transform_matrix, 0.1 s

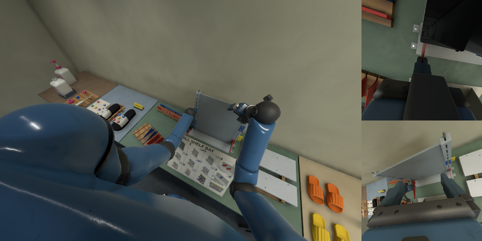R 598 -29 459, 60 24 -76, -5 -94 -33, 94. L 634 234 106, 17 0 -99, 0 -100 0, 2. Base. Camera 97 36 926, 54 29 -79, 48 -88 0
right matrix: 0.798 -0.050 0.601 0.598 -0.239 -0.941 0.239 -0.029 0.554 -0.335 -0.762 0.459; gripper: 0.094
left matrix: 0.986 -0.001 0.168 0.634 -0.001 -1.000 -0.003 0.234 0.168 0.003 -0.986 0.106; gripper: 0.002
base: 0.000 0.000 0.000

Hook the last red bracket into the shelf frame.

left matrix: 0.986 -0.003 0.167 0.635 -0.002 -1.000 -0.005 0.234 0.167 0.004 -0.986 0.106; gripper: 0.000
